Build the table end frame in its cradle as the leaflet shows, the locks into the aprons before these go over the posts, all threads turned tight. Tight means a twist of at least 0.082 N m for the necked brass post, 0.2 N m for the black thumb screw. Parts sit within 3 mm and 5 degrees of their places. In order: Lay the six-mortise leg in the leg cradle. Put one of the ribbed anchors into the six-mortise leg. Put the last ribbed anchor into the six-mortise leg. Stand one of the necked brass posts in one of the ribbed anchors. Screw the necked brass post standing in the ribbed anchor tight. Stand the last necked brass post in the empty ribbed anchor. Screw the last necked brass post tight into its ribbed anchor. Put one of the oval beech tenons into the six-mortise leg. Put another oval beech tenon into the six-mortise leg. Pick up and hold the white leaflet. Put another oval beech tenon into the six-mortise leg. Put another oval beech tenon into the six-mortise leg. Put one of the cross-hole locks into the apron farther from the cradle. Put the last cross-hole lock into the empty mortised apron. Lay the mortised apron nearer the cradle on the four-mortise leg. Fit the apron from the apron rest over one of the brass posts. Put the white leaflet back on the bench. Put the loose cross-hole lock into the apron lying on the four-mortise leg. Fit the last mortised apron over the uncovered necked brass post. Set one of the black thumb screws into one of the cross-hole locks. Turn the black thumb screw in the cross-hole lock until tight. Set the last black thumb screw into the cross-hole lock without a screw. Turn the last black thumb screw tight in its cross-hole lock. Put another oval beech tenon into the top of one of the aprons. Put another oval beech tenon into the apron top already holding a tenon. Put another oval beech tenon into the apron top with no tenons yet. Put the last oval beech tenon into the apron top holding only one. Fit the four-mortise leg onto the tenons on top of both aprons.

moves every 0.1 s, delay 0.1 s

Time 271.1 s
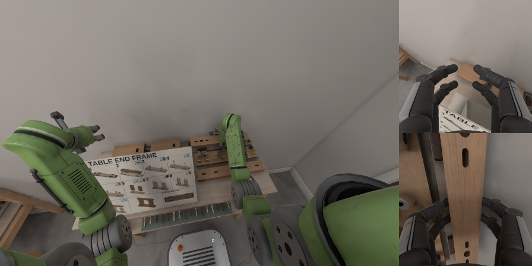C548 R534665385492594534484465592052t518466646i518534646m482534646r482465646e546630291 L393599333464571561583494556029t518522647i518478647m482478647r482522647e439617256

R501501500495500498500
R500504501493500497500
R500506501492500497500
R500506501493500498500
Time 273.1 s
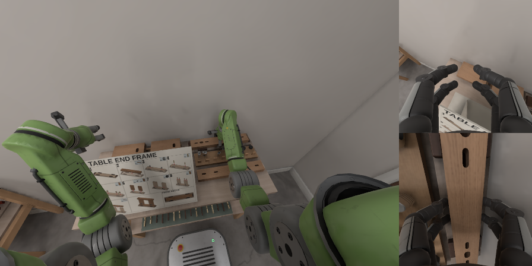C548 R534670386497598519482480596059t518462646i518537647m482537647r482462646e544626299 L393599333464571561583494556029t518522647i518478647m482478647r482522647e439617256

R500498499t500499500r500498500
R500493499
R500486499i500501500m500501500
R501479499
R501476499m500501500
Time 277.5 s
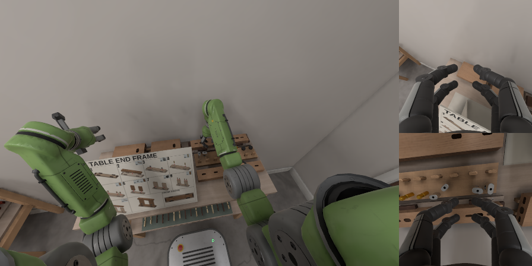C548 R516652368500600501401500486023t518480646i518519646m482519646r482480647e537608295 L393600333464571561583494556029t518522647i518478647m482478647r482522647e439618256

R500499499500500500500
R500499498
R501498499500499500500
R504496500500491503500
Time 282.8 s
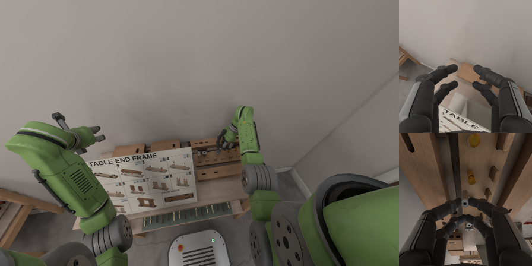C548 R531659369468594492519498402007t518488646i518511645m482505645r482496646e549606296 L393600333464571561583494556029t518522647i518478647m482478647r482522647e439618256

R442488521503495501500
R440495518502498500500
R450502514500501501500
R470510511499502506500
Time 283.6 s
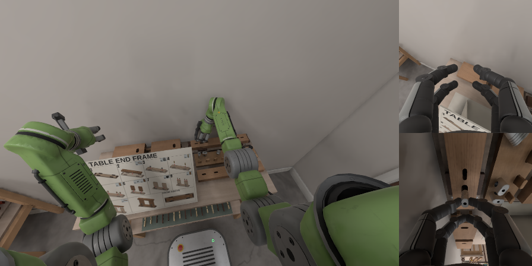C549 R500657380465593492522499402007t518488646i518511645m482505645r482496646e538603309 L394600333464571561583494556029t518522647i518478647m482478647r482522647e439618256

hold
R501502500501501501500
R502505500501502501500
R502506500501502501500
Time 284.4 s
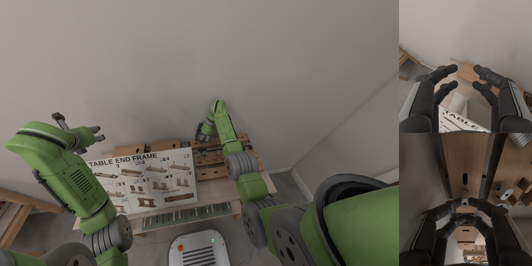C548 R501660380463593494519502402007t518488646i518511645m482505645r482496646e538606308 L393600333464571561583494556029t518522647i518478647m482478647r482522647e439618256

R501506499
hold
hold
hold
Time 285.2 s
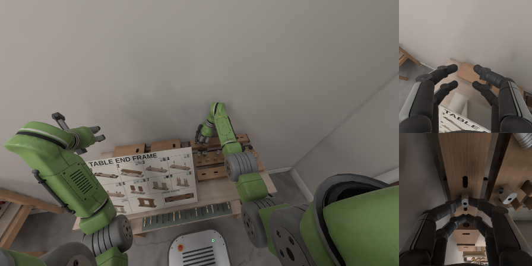C548 R501663380463593494519502402008t518488646i518512646m482505646r482495646e538607308 L393600333464571561583494556029t518522647i518478647m482478647r482522647e439618256

Rt500498500i500501500m500501500r500499500
R501502499t500498500i500502500m500501500r500499500
R501499499t500495500i500505501m500506500r500494500
R501495499t500493500i500507501m500509500r500490500
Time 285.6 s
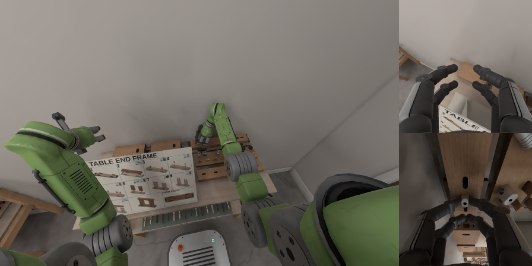C548 R501664381463593494519502402012t518485646i518513646m482508646r482493647e539607308 L393600333464571561583494556029t518522647i518478647m482478647r482522647e439618256

R500489499i500507501m500509500r500490500
R501485497500499499500t500499500i500502500
R507481490502498492500t500502500i500499500
R515481481504496486500
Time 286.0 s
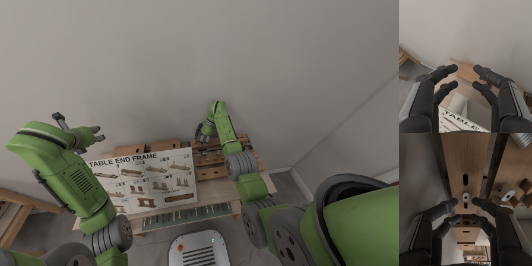C549 R501660380464593494520502402025t518479646i518520647m482517646r482484646e538606308 L393600333464571561583494556029t518522647i518478647m482478647r482522647e439618256

R528485475503487492500
R540492472500479501500
R545499471501479504500
R543505471503483502500
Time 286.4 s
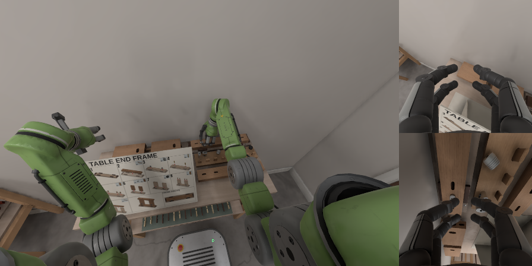C548 R512654372473596494536504407021t518481646i518518646m482518646r482482647e542604300 L394600333464571561583494556029t518522647i518478647m482478647r482522647e440618256

R535507473498479501500
R527508478492474501500
R516509486491477502500
R508511492493485503500
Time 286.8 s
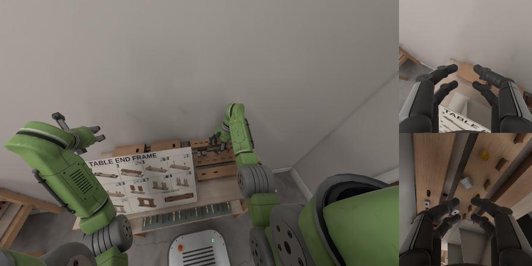C548 R526657362473595484561504421021t518481646i518518646m482518646r482482647e546603295 L393600333464571561583494556029t518522647i518478647m482478647r482522647e439618256

R504508495496493502500
hold
hold
hold
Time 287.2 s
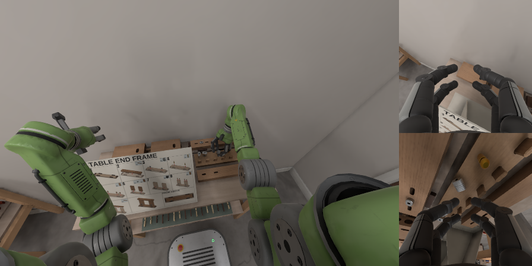C549 R529660359474593474572501430021t518481646i518518646m482518646r482482647e548600297 L393600333464571561583494556029t518522647i518478647m482478647r482522647e439618255

R499495501500509499500t500497500i500504500m500504500r500496500
R498492505499520498500t500493500i500507500m500507500r500493500
R498492508499532497500
R499494509500539496500
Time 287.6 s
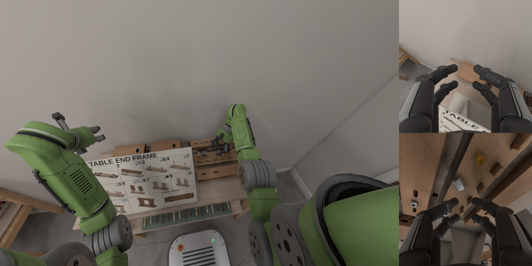C548 R528658360472593477562500421026t518479646i518521646m482521646r482479647e548602297 L393600333464571561583494556029t518522647i518478647m482478647r482522647e439618256

R499495509501543497500
R499495509501544498500
R499497507501544500500
R499499506501542501500
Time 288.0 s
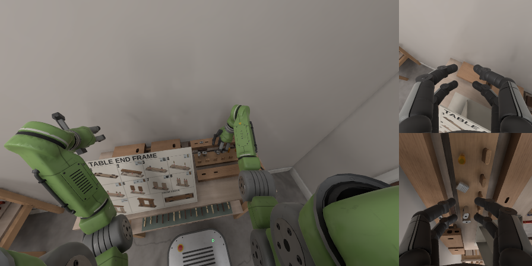C548 R527656365468595496508498400034t518475646i518525646m482525646r482475647e548610291 L393600333464571561583494556029t518522647i518478647m482478647r482522647e439618256

R499502504501533501500
R500504502501522501500
R500503500501511501500
hold
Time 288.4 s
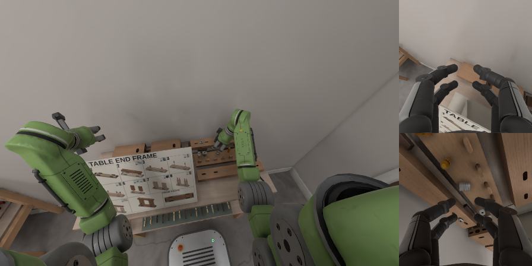C548 R527657367469594513462500408034t518475646i518525646m482525646r482475647e548618285 L393600333464571561583494556029t518522647i518478647m482478647r482522647e439618256

hold
hold
R501505499
R501510499
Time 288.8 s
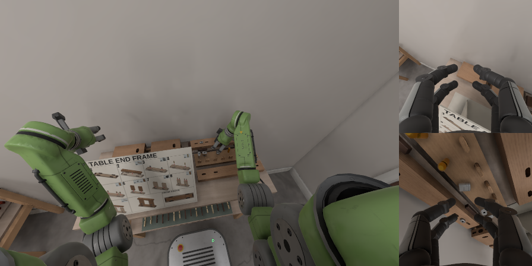C548 R527657367469594514459500409034t518475646i518525646m482525646r482475647e548618284 L393600333464571561583494556029t518522647i518478647m482478647r482522647e439618256

R501515499
R501518500
R501520500
R500519499
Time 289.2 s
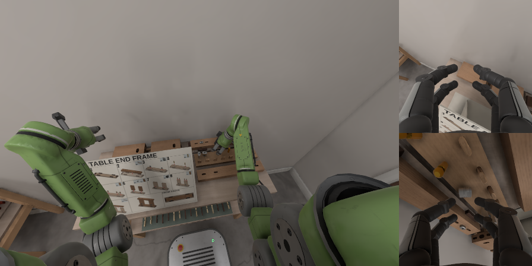C548 R527664368469594514459500409034t518475646i518525646m482525646r482475647e548620284 L393600333464571561583494556029t518522647i518478647m482478647r482522647e439618256

R500515499
R500510499
hold
R501502499
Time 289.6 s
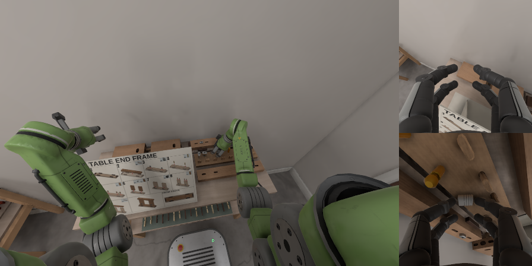C548 R527670368469594514459500409034t518475646i518525646m482525646r482477646e548623283 L393600333464571561583494556029t518522647i518478647m482478647r482522647e439618256

Rr500498500
Rr500498501
Rt500502501i500498501m500498501r500501501
Rt500504500i500496500m500496500r500504500
Rt500504500m500495500r500504500
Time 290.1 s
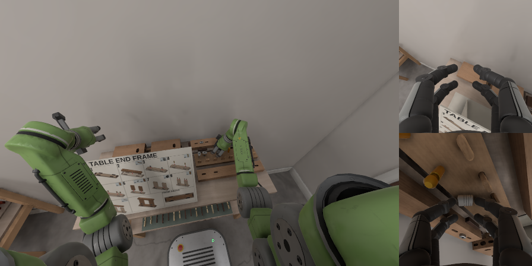C548 R527670368469594514459500409033t518475647i518525646m482524647r482477647e548623283 L393600333464571561583494556029t518522647i518478647m482478647r482522647e439618256

Rt500505500i500495500m500495500r500504500
Rt500504500r500503500
hold
Rt500501500i500495500
Rt500505498i500492498m500492497r500507498
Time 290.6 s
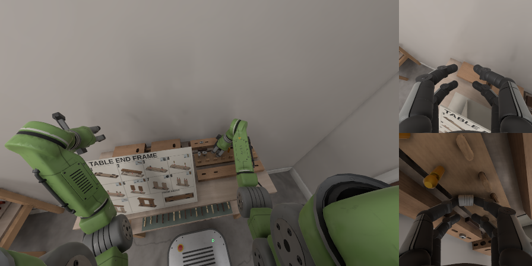C548 R527670368469594514459499409026t518481647i518523647m482519647r482482646e548623283 L393600333464571561583494556029t518522647i518478647m482478647r482522647e439618256

Rt500511496i500484495m500485494r500515495
Rt500514495i500481493m500482493r500518493
Rt500512495i500483494m500488495r500512495
R500499498t500511497i500485496m500496499r500504499
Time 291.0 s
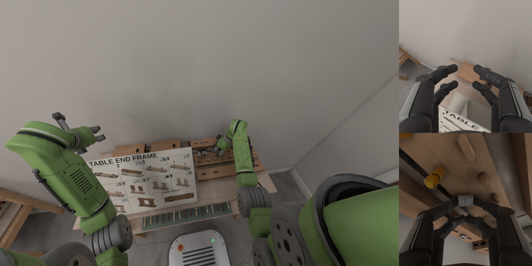C548 R527670368469594514459500409023t518482646i518521646m482506642r482494643e548623283 L393600333464571561583494556029t518522647i518478647m482478647r482522647e439618256

R500496498t500508498i500489497m500500501r500499500
R500493498t500506498i500492498m500503501r500497501
R500490499t500501500i500498500m500508503r500491503
R500489499t500500499i499500500m500510503r500491503
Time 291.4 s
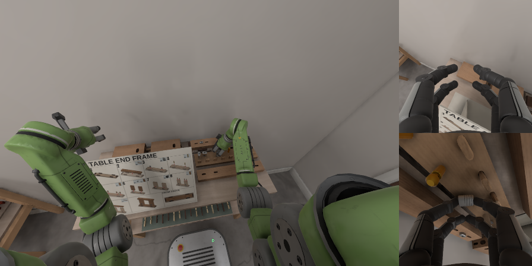C548 R527668368469594514459500409023t518482647i518521646m482508643r482492643e548623283 L393600333464571561583494556029t518522647i518478647m482478647r482522647e439618256

R500487500
R500487499
R501488499t500504499i500494498m500498499r500502499
R501488499t500506499i500491497m500494498r500506498
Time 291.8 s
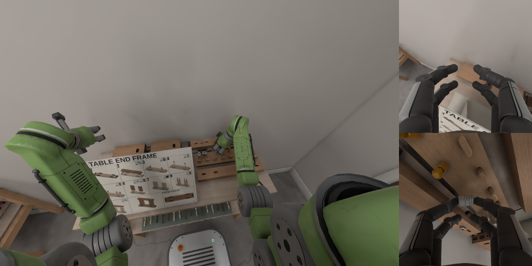C548 R527664368469594514459500409026t518481646i518523647m482516646r482484646e548621283 L393600333464571561583494556029t518522647i518478647m482478647r482522647e439618256

R500487500t500507499i500490497m500492498r500507498
R500491499
Rt500505499i500492498m500498500r500501500
Rt500503499i500494499m500502501r500498501
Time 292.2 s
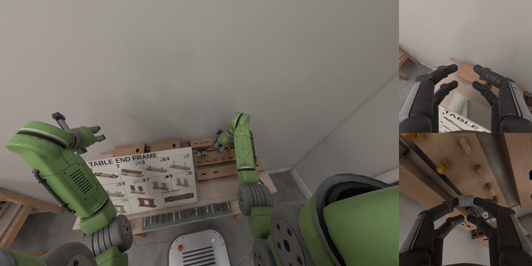C548 R527660368469594514459500409023t518482647i518522646m482509644r482490644e548620284 L393600333464571561583494556029t518522647i518478647m482478647r482522647e439618256

Ri500495499m500504501r500497501
R500498499m500503501
R500490499t500503499
R500481499t500502499i500496499m500502501r500498501
R500480498i500497499m500503501r500497501
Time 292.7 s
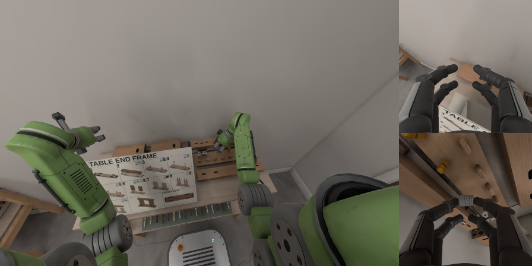C548 R527658368469594514459500409024t518482647i518522647m482512645r482488645e548619284 L393600333464571561583494556029t518522647i518478647m482478647r482522647e439618256

R500485498t500502499
R500493498t500501499i500498499
R501497499m500502500r500498500
Rt500502499i500496499m500500499r500500499
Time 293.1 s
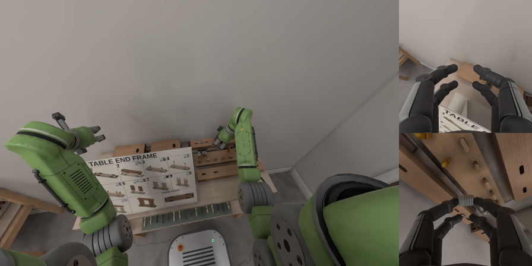C548 R527652367469594514459500409025t518481647i518522647m482515646r482485646e548617285 L393600333464571561583494556029t518522647i518478647m482478647r482522647e439618256

Rt500504499i500494499m500497499r500503499
Rt500505499i500493498m500495499r500504499
Rt500506499i500492498m500495499r500505499 B500495500
Rr500503499 B500486500
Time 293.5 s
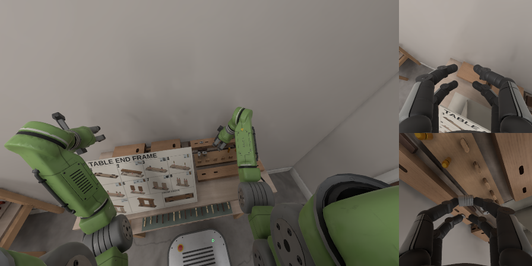C548 R527652367469594514459500409024t518482646i518522646m482512645r482487645e548617285 L393600333464571561583494556029t518522647i518478647m482478647r482522647e439618256

Rt500504499i500494498m500500499r500501500 B500476500
R505500500500500500500m500502501r500498501 B500467500
Rm500502501 B500458500
B500450500
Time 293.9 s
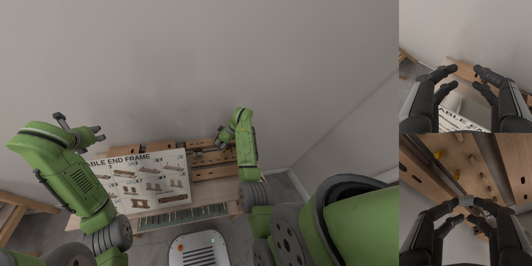C548 R528652368470594514459500409024t518482647i518522646m482511645r482488645e548617285 L394600333464571561583494555029t518522647i518478647m482478647r482522647e439618256

Rt500503499i500495499m500501500 B500444500
Rt500502499i500496499m500502500r500498500 B499439500
Ri500497499 B499436500
Rm500503501r500497501 B499434500
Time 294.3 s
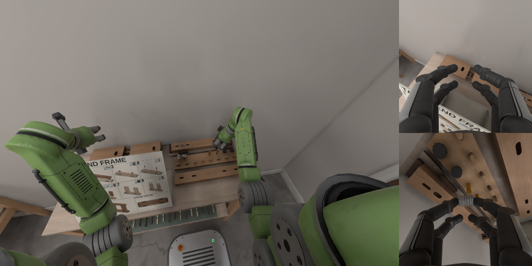C548 R528652367470594514459500409025t518481647i518522647m482513645r482487645e545617284 L394600333464571561583494556029t518522647i518478647m482478647r482522647e436618255

B500433500
Rt500504499i499494499m500499500r500501500 B500433500
Rm500497499r500503499 B500437500
B500441500
